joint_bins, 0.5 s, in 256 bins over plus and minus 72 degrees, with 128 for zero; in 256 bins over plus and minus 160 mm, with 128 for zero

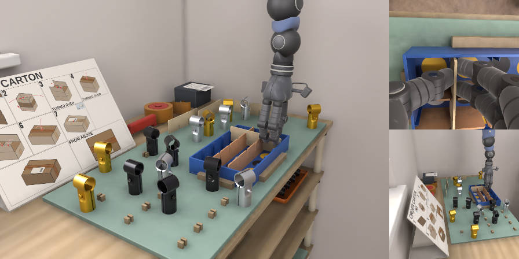R joints 5 119 -94 129 4 -10 83, 99 -696 68, 10 0 -99, 99 8 10, 0, tips 0 -10 176, 15 9 178, -15 10 177. Torso joints 876. Base. Camera 949 -264 470, -70 -60 -38, -65 76 -1

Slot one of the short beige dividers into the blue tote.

128 127 128 128 128 128 128 0 128 128 128 128 128 128 128 128 128 128 128 128 128
